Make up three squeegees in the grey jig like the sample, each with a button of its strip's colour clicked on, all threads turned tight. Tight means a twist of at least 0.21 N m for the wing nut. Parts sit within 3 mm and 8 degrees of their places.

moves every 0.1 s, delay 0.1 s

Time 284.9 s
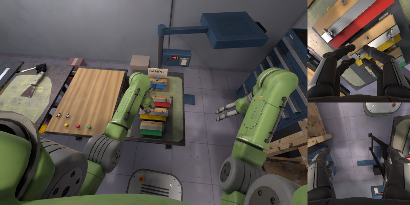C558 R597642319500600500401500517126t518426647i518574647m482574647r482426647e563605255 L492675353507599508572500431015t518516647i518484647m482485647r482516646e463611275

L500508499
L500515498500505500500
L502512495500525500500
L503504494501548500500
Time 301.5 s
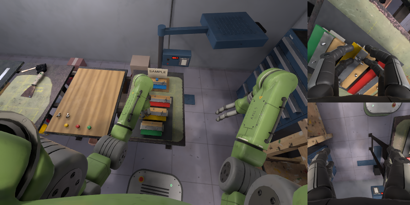C558 R597642319500600500401500517126t518426647i518574647m482574647r482426647e563605255 L486680347491599495447500585026t518522647i518479646m482478647r482522647e465624278

L501496497500483500500r500501500
L499490498502489497500
L494485498505495495500
L480482498505496494500
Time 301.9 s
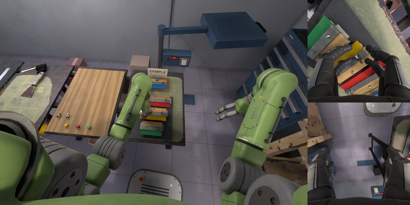C558 R597642319500600500401500517126t518426647i518574647m482574647r482426647e563605255 L486677346495600495433500574030t518523647i518477647m482477647r482523647e465622277

L467482498504495496500
L454487499502493498500
L448492499501491499500
L445495500500490500500
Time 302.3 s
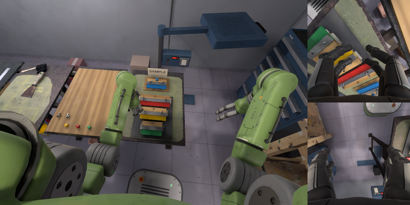C558 R597642319500600500401500517126t518426647i518574647m482574647r482426647e563605255 L471671346500600500426500568030t518523647i518477647m482477646r482523647e460622272

L444496499500491501500
L444496499500491501500
L444497498500491501500
L444497499500491501500
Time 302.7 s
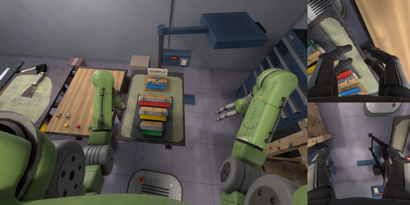C558 R597642319500600500401500517126t518426647i518574647m482574647r482426647e563605255 L449669346501600500418501557030t518523647i518477647m482477646r482523647e455622271

L444498499500490501500
L444499499500490501500
L445500499500491501500e484502513
L445501499500491501500e482502514
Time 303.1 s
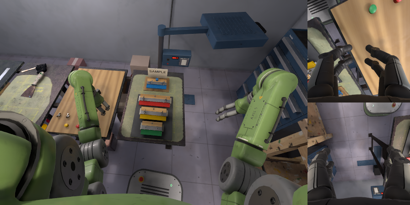C558 R597642319500600500401500517126t518426647i518574647m482574647r482426647e563605255 L425669346501600500411501545030t518523647i518477647m482477646r482523647e450621274

Re500500501 L445502499500491501500e480501515
L445504499500492501500
L445506499500492501500
L446509499500491501500
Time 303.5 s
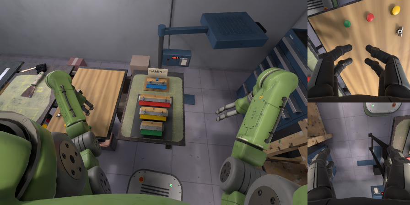C558 R597642319500600500401500517126t518426647i518574647m482574647r482426647e563605255 L402670346501600500406501534030t518523647i518477647m482477646r482523647e442621280

L447510499500490501500
L451510499501491501500
L456509499501492502500
L466508499500494502500
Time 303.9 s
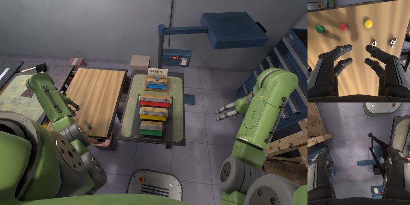C558 R597642319500600500401500517126t518426647i518574647m482574647r482426647e564605255 L381674345501600500402501521030t518523647i518477647m482477646r482523647e431619286

L475506500500495501500
L484504500
L491501500501498501500
L497500500
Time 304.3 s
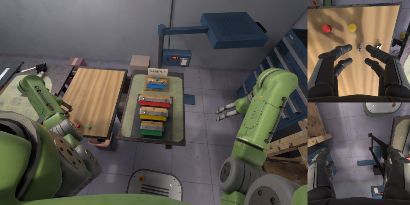C558 R597642319500600500401500517126t518426647i518574647m482574647r482426647e564605255 L371677346501600500401501515030t518523647i518477647m482477646r482523647e424617289

hold
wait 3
L501499499
L502499499
hold
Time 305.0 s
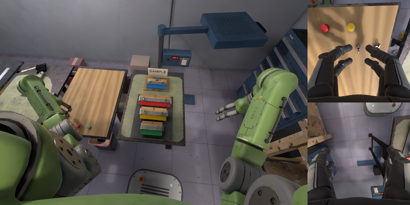C558 R597642319500600500401500517126t518426647i518574647m482574647r482426647e564605255 L371677346500600500401500515030t518523647i518477647m482477646r482523647e423617289

hold
hold
hold
Re500499501 Le500505501
hold
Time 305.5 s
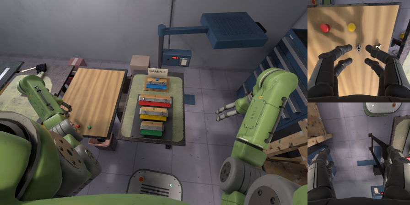C558 R597642319500600500401500517126t518426647i518574647m482574647r482426647e563605255 L371677346500600500401500514030t518523647i518477647m482477646r482523647e424617289

L501501499t500495500i500505500m500504500r500496500e500507501
L501505499500501500500t500494500m500505500r500495500
L501510499t500494500i500505500m500505500r500495500
L501512499t500494500i500505500m500505500r500495500
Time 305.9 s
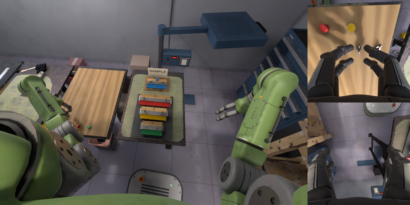C558 R597641319500600500401500517126t518426647i518574647m482574647r482426647e564605255 L371678346500600500401500515021t518518647i518481647m482480647r482520647e424620289

L501513498500501500500t500494500i500505500m500505500r500495500
L500510498t500494500i500505500m500505500r500495500
L500508499t500494500i500505500m500505500r500495500
L501506500t500494500i500505500m500505500r500495500
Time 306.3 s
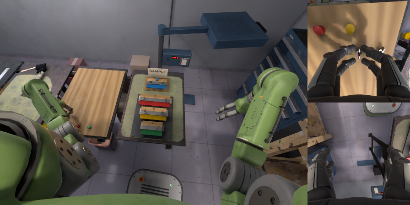C558 R597642319500600500401500517126t518426647i518574647m482574647r482426647e564605255 L371684346500600500401500516008t518510647i518487647m482486647r482514647e424621289

L501505499t500495500i500505500m500505500r500495500
L501503499i500505500m500505500r500495500
Li500506500m500505500r500495500
Lt500498499i500503499m500501499r500499499
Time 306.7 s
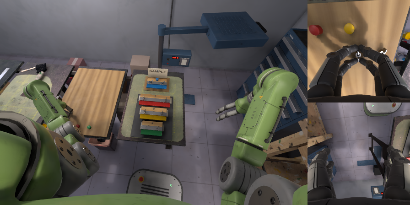C558 R597642319500600500401500517126t518426647i518574647m482574647r482426647e564605255 L371686346500600500401500516000t518505647i518492647m482491647r482509647e424622289

Lt500495498i500505497m500505497r500494497
Lt500492496i500509495m500510495r500489495
L500495499r500490496
L500485499
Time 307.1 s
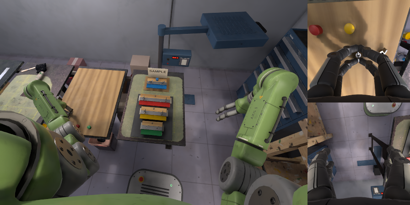C558 R597642319500600500401500517126t518426647i518574647m482574647r482426647e564605255 L371686346500600500401500516000t518503646i518493646m482492646r482508646e424622289

L504473499500498500500m500510496
L512464499500495500500
L524464501500489500500t500492496i500512494m500511495r500489495
L540475502500480500500
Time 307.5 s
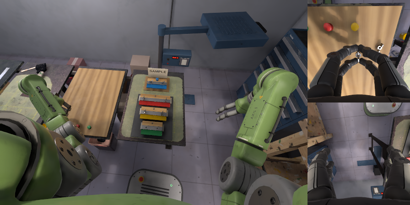C558 R597641319500600500401500517126t518426647i518574647m482574647r482426647e564605255 L374675346500600500401500511000t519504646i518492647m482492646r482508646e425620289

L551487503500473500500
L556494502499472499500i500512495
L557495502500473499500
L557496501500474499500
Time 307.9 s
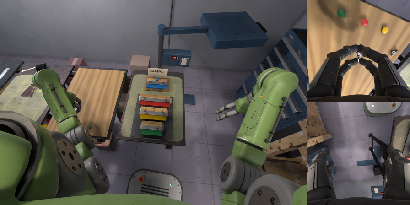C558 R597642319500600500401500517126t518426647i518574647m482574647r482426647e563605255 L394669347499600500403499476000t519504646i518492646m482492646r482508646e435620285

L557497499500475499500
L557498498500475499500
L557499497500476499500
L557499495500477499500e518498484
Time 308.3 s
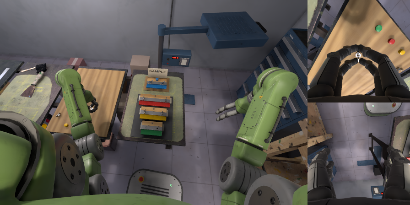C558 R597642319500600500401500517126t518426647i518574647m482574647r482426647e563605255 L417668347499600500418499443000t519504646i518492646m482492646r482508646e446619278

L556499493500477499500e516498484
L556500491500478499500e514499483
L556501489500479498500
L555502487500479498500
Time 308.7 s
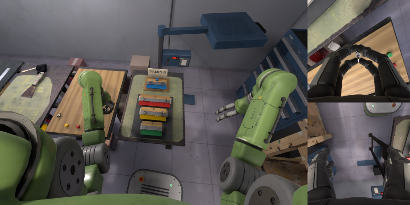C558 R597643319500600500401500517126t518426647i518574647m482574647r482426647e563606255 L440669345499600500439499420000t519504646i518492646m482492646r482508646e453619270

L555502485500479499500
L554503483500480499500
L553504481500481499500
L553505480500481499500e503498487
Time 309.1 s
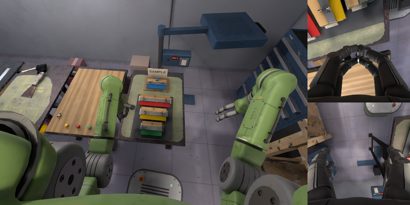C558 R597643319500600500401500517126t518426647i518574647m482574647r482426647e563606255 L462670339499600501465500406000t519504646i518492646m482492646r482508646e457617263

L552506479500479499500e502500490
L551507477500476499500
L549507476499476499500
L546507477500477498500e501499497
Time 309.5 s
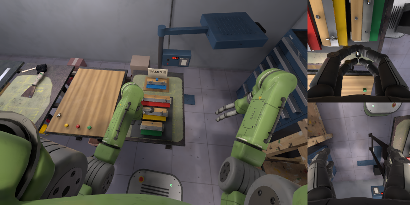C558 R597643319500600500401500517126t518426647i518574647m482574647r482426647e563606255 L484672330499600500495500400000t519504646i518492646m482492646r482508646e458616258

L539506480500481499500e502504499
L530505485500485499500e502504501
L521503489500490499500t500493497i500510496m500509497r500491496e502501501
L513502492500494499500t500494497i500509496m500508497r500492496e501499501
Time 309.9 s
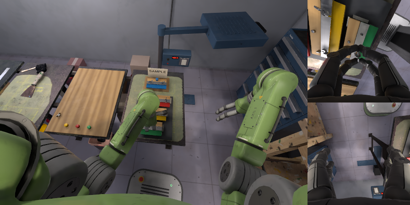C558 R597642319500600500401500517126t518426647i518574647m482574647r482426647e563605255 L498674323499600500520501402000t519504646i518492647m482492646r482508646e458616257

L507501495499496499500m500507497e501499501
L503501497r500492497e501500501
hold
hold
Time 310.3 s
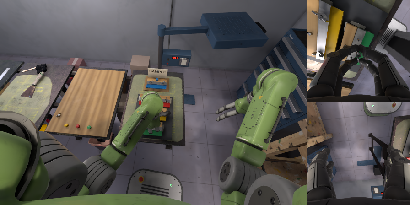C558 R597642319500600500401500517126t518426647i518574647m482574647r482426647e563605255 L501674321500600500525500403000t519504646i518492647m482492646r482508646e459616258

hold
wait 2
L498500499
hold
hold
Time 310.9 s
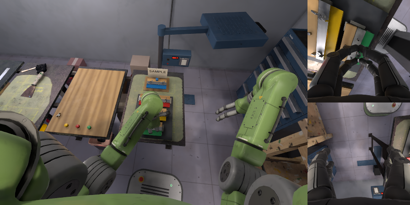C558 R597642319500600500401500517126t518426647i518574647m482574647r482426647e563605255 L501675321500600499525500403000t519504646i518492647m482492646r482508646e459616258

hold
L507500502
L515501504
L517502504
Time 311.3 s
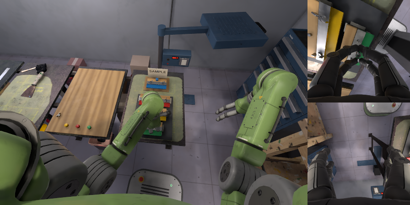C558 R597642320500600500401500517126t518426647i518574647m482574647r482426647e563605255 L503675322500600499525500403000t519504646i518492647m482492646r482508646e459616258

L514503503
L510503501
L506503500
L503503500
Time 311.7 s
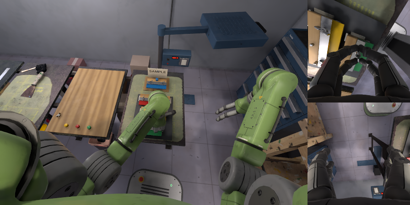C558 R597642319500600500401500517126t518426647i518574647m482574647r482426647e563605255 L508676323500600499525499403000t519504646i518492647m482492646r482508646e462616262

L501503500
L499504499
L498504499
L498503499
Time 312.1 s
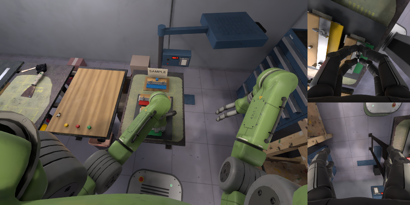C558 R597642319500600500401500517126t518426647i518574647m482574647r482426647e563605255 L509678323500600499525500403000t519504646i518492647m482492646r482508646e462617262

L499502499
hold
hold
hold
L499502499
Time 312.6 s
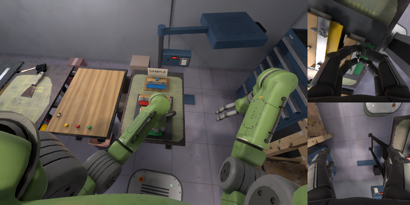C558 R597642319500600500401500517126t518426647i518574647m482574647r482426647e563605255 L509679323500600500525500403000t519504646i518492647m482492646r482508646e462617262

L499504499
L500504500
L499503499501504500500m500508497
L499502499501524500500t500494497i500509496m500509496r500491496
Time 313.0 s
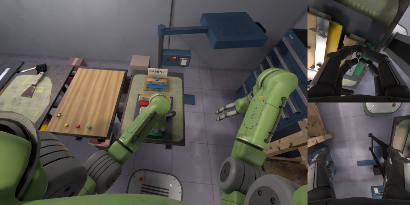C558 R597642320500600500401500517126t518426647i518574647m482574647r482426647e563605255 L509680324500600500524500403000t519503646i518493646m482493646r482508646e462618262

L499502499500546500500t500493497i500511495m500510496r500489495
L499502499500558500500i500512495
L498502499500561500500t500492496m500510496
L498502498500562500500
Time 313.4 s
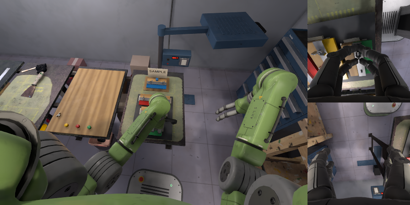C558 R597642320500600500401500517126t518426647i518574647m482574647r482426647e563605256 L509680323500600500462500407000t519504646i518492646m482493645r482508646e462619262

Re500499500 L498502498499561500500e500512500
L498501499499561500500
L498502500500561500500
L499502500500561500500
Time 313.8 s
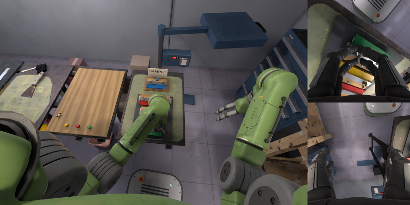C558 R597642320500600500401500517126t518426647i518574647m482574647r482426647e563605255 L508680323500600500405500469000t519503646i518492646m482494645r482508646e462623262

L499501499500561500500
L499501499499561500500
L498501500500561500500
L499501500500561500500r500488495
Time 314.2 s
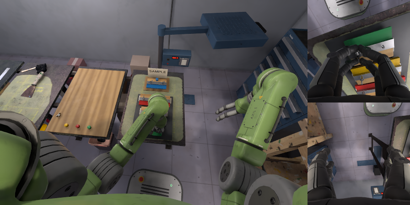C558 R597642320500600500401500517126t518426647i518574647m482574647r482426647e563605255 L508680323500600500415500552000t519503646i518492647m482494645r482509646e462626262

L499501500500561501500
L499501500500561501500
L499501499500558500500
L499501499500537500500
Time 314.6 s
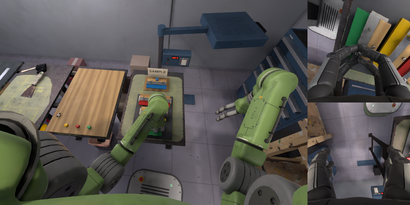C558 R597642319500600500401500517126t518426647i518574647m482574647r482426647e563605255 L508680324500600500484500599000t519503646i518492647m482494645r482509646e462629262

L499501499500515501500t500495498i500508497m500505498r500492497
Lt500498499i500505498m500502499r500495498
Li500505498
Li500504498
Lt500501499i500501499m500500499r500497499
L499500498t500508500i500496500m500495501r500502500
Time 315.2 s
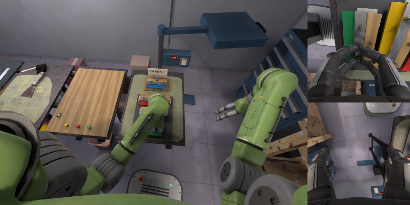C558 R597642319500600500401500517126t518426647i518574647m482574647r482426647e563605255 L508680324500600500506500600000t519504646i518492647m482493645r482509646e462630263

L499499498t500511500i500492500m500492501r500506500
L499497498500496500500t500509500r500506500
L500492499500476500500t500505500m500495501r500505500
L501488499500453500500r500502500e502492502
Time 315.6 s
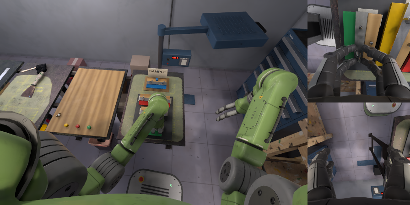C558 R597642319500600500401500517126t518426647i518574647m482574647r482426647e563605255 L507680323500600500504500600013t519515646i518485647m482487646r482514646e462630262

L500487497499441501500t500500501i500501500e502491502
L498489495498438502500t500499500i500501500
L498493495497437503500
L499497494497437503500
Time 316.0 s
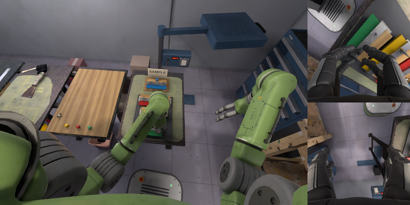C558 R597643319500600500401500517126t518426647i518574647m482574647r482426647e563606255 L507676323499600498435500576016t519516647i518484647m482485647r482516647e463627263

L502499493496438502500
L504500493496438500500
L506501496497437499500
L507503499498437499500
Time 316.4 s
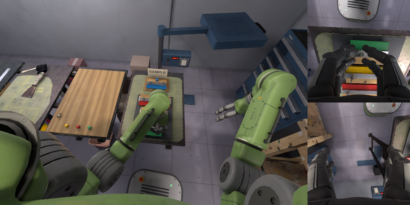C558 R597643319500600500401500517126t518426647i518574647m482574647r482426647e563606255 L508676320500600492400500497015t519515646i518485647m482485647r482516646e463621263

L506506502499438499500
L505508504500438499500
L504510505500438499500e497502496
L504511505499446499500r500500502
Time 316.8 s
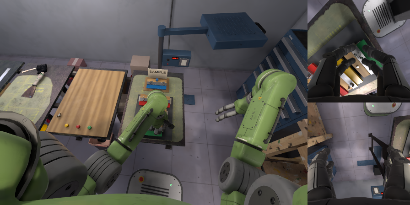C558 R597643320500600500401500517126t518426647i518574647m482574647r482426647e563606255 L511677322508600494440500420015t519515646i518485647m482484647r482515645e462618262

L502510500499487499500
L501510495500532499500r500501504
L498510493500558499500r500501505
L495510494499564499500r500501505
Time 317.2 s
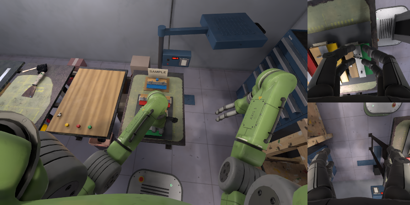C557 R597642320500600500401500517126t518426647i518574647m482574647r482426647e563606256 L512677323508600496460500408015t519515646i518485647m482484647r482515644e462617263

L493510495499564498500r500501505
L492511495498564498500r500502505
L492511496498564499500
L492511498498564499500e502514502
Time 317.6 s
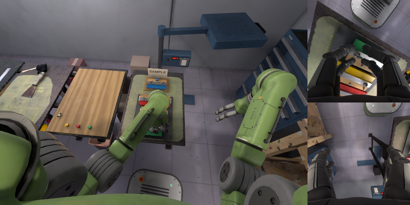C558 R597643320500600500401500517126t518426647i518574647m482574647r482426647e563606256 L509677321502600492404499473015t519515646i518485647m482484647r482513645e463619264

Re500500501 L492511499498564500500r500505505e501516501
Re500498500 L492511500497565500500r500507506e501516501
L493511502497565500500r500508506
L494511503497564501500r500509506
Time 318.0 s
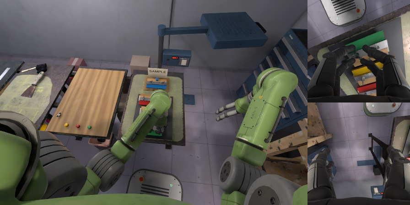C558 R597642320500600500401500517126t518426647i518574647m482574647r482426647e563605256 L506676322494600494418498558015t519515646i518485647m482484647r482512645e464623264

L495511503497564502500r500510506
L496511503497556502500r500512506
L497510498497515502500r500513505
L498507492497469502500
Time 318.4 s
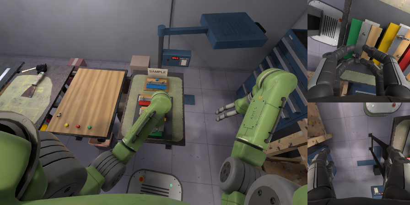C558 R597642320500600500401500517126t518426647i518574647m482574647r482426647e563605256 L505676325491600501490498599015t519515646i518485647m482484647r482511646e464628264

L499505489497444501500r500514505
L500503490498438501500r500514505
L502501492498437501500r500514505e500489501
Re500501500 L503499493498437501500r500513504e500490501
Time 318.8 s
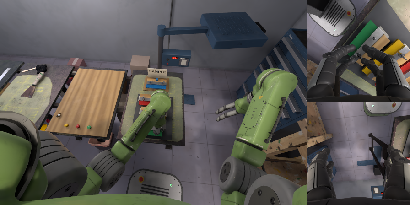C558 R597642320500600500401500517126t518426647i518574647m482574647r482426647e563605255 L505675321493600495434500575015t519515646i518485647m482484647r482514647e463623264

L505499495498438500500r500512503
L507497498499437500500r500496498
L507498500500437500500r500491496
L508498502500437500500r500491496
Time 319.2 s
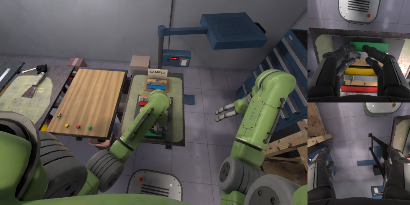C558 R597643319500600500401500517126t518426647i518574647m482574647r482426647e563606255 L508676319500599490400500496015t519515646i518485647m482484647r482525651e463620263

L507499503500438500500
L505500505500438500500
L503500507500438500500
L502500507501438500500e497500495
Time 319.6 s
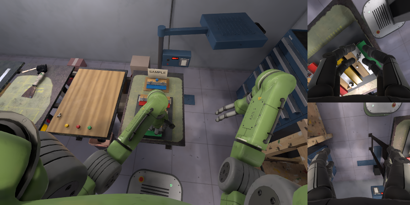C558 R597643319500600500401500517126t518426647i518574647m482574647r482426647e563606255 L512676321508599494441499419015t519515646i518485647m482484647r482516647e462616262

L501499507501438500500e497505495
L499500506501442499500e498504496
L499499505500462499500
L499499501500485500500
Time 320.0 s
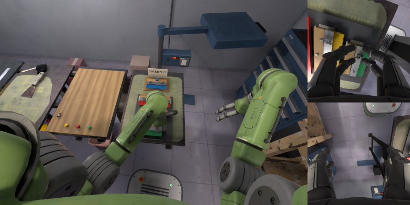C558 R597642319500600500401500517126t518426647i518574647m482574647r482426647e563605255 L512675325510599502525500403015t519515646i518485647m482484647r482516647e461616260

hold
hold
L499500501500483500500
L498501502500468500500e499500499
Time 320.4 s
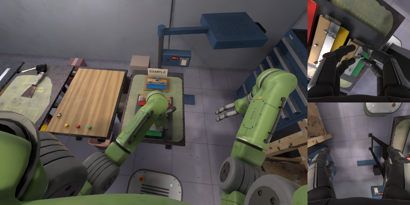C558 R597643319500600500401500517126t518426647i518574647m482574647r482426647e563606255 L512675325509600504537500407015t519515646i518485647m482484647r482516647e461616260

L498508502501474500500
L499514500501494500500
L501513496500523500500r500499500
L502512492499547500500
